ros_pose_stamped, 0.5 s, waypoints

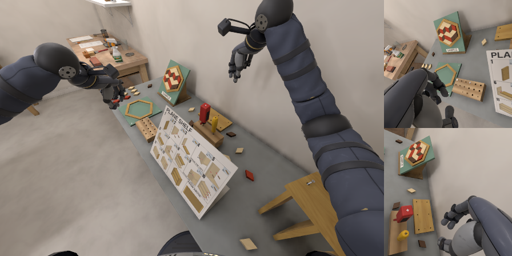R 624 -159 424, 0 0 -100, 100 4 0, 21, tips 15 29 124, 23 64 126, 6 65 125, -10 40 66, -22 39 60. L 546 272 352, 0 0 -100, -100 9 0, 8, tips 17 -30 107, 18 -64 108, 6 -43 74, -10 -40 66, -22 -39 59. Base. Head 0 47. Camera 130 1 670, 68 0 -73, 0 -100 0
right_pose: {position: {x: 0.6240, y: -0.1593, z: 0.4238}, orientation: {x: 0.694, y: 0.720, z: 0.000, w: 0.000}}
right_gripper: {position: 0.0207}
right_thumb: {thumb_x: 0.0151, thumb_y: 0.0288, thumb_z: 0.1245}
right_index: {index_x: 0.0235, index_y: 0.0643, index_z: 0.1259}
right_middle: {middle_x: 0.0065, middle_y: 0.0648, middle_z: 0.1253}
right_ring: {ring_x: -0.0098, ring_y: 0.0403, ring_z: 0.0657}
right_little: {little_x: -0.0216, little_y: 0.0390, little_z: 0.0600}
left_pose: {position: {x: 0.5459, y: 0.2720, z: 0.3521}, orientation: {x: -0.676, y: 0.737, z: 0.001, w: 0.002}}
left_gripper: {position: 0.0081}
left_thumb: {thumb_x: 0.0173, thumb_y: -0.0303, thumb_z: 0.1066}
left_index: {index_x: 0.0179, index_y: -0.0636, index_z: 0.1077}
left_middle: {middle_x: 0.0058, middle_y: -0.0431, middle_z: 0.0743}
left_ring: {ring_x: -0.0100, ring_y: -0.0399, ring_z: 0.0661}
left_little: {little_x: -0.0216, little_y: -0.0390, little_z: 0.0594}
base: {forward: 0.0000, left: 0.0000, turn_left: 0.000}
head: {pan: 0.000, tilt: 0.821}

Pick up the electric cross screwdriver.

right_pose: {position: {x: 0.6235, y: -0.1617, z: 0.4236}, orientation: {x: 0.694, y: 0.720, z: 0.001, w: 0.000}}
right_thumb: {thumb_x: 0.0150, thumb_y: 0.0290, thumb_z: 0.1244}
right_index: {index_x: 0.0235, index_y: 0.0644, index_z: 0.1259}
right_middle: {middle_x: 0.0064, middle_y: 0.0645, middle_z: 0.1255}
right_ring: {ring_x: -0.0098, ring_y: 0.0404, ring_z: 0.0656}
right_little: {little_x: -0.0213, little_y: 0.0390, little_z: 0.0601}
left_pose: {position: {x: 0.5463, y: 0.2699, z: 0.3527}, orientation: {x: -0.673, y: 0.740, z: 0.001, w: 0.002}}
left_gripper: {position: 0.0080}
left_thumb: {thumb_x: 0.0173, thumb_y: -0.0310, thumb_z: 0.1066}
left_index: {index_x: 0.0179, index_y: -0.0627, index_z: 0.1074}
left_middle: {middle_x: 0.0057, middle_y: -0.0432, middle_z: 0.0745}
left_ring: {ring_x: -0.0100, ring_y: -0.0403, ring_z: 0.0653}
left_little: {little_x: -0.0214, little_y: -0.0390, little_z: 0.0595}
base: {forward: 0.0003, left: 0.0000, turn_left: 0.099}
